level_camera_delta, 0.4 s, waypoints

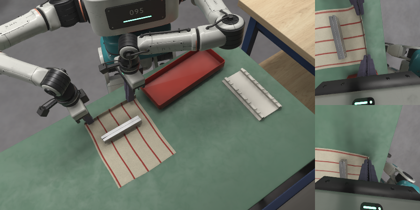R -287 878 486, 9 99 8, -53 -2 85, 2. L -146 878 577, -12 99 -4, -53 -3 84, 2. Camera 1763, -4 85 52, 100 5 0

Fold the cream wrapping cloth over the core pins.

R518455473508499505502 L518453472509500506500
